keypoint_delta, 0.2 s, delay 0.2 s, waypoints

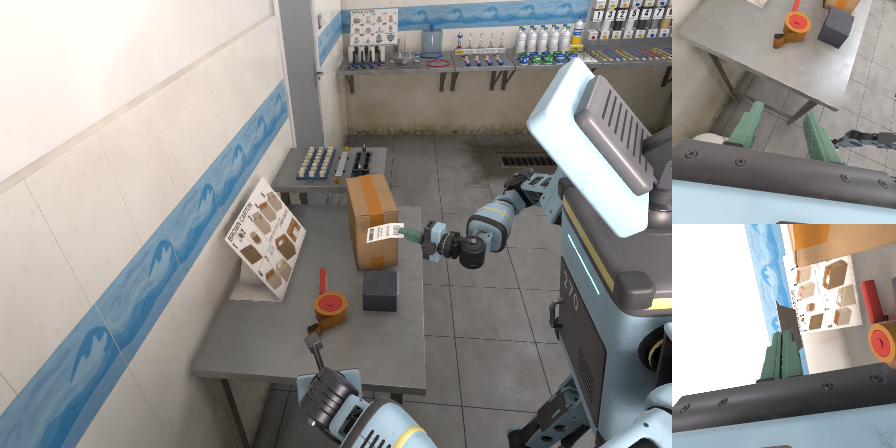R 151 758 1055, -84 0 54, 0 100 1, 0. L -63 745 547, -6 72 69, 100 -1 9, 51. Base. Camera 1044, -4 56 83, 100 7 0

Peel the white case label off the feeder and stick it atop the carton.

R465447506499506500499497500 L500500500500501499500499501 B500500500
